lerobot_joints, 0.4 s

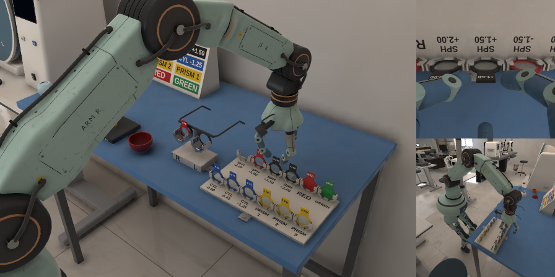R joints 20 42 73 4 58 -72, 557 -210 65, 0 0 -100, 64 77 0, 53, tips 0 -25 147, 21 13 147, -48 27 147. Torso joints 270. Base. Camera -243 -488 688, 70 42 -57, 50 -86 -2
{"j1.pos": 20.3, "j2.pos": 42.0, "j3.pos": 72.9, "j4.pos": 3.6, "j5.pos": 57.7, "j6.pos": -72.2, "grip.pos": 38, "thumb_x.pos": 0.0, "thumb_y.pos": -24.6, "thumb_z.pos": 146.6, "index_x.pos": 21.4, "index_y.pos": 12.7, "index_z.pos": 146.7, "middle_x.pos": -47.5, "middle_y.pos": 27.2, "middle_z.pos": 146.9, "t1.pos": 269.9, "forward.pos": 0.0, "left.pos": 0.0, "turn_left.pos": 0.0}

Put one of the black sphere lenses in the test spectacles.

{"j1.pos": 20.3, "j2.pos": 42.4, "j3.pos": 73.3, "j4.pos": 3.5, "j5.pos": 56.7, "j6.pos": -72.1, "grip.pos": 37, "thumb_x.pos": 0.0, "thumb_y.pos": -24.5, "thumb_z.pos": 146.6, "index_x.pos": 21.1, "index_y.pos": 12.4, "index_z.pos": 146.9, "middle_x.pos": -47.2, "middle_y.pos": 27.6, "middle_z.pos": 146.8, "t1.pos": 269.9, "forward.pos": -0.3, "left.pos": 0.0, "turn_left.pos": 0.0}
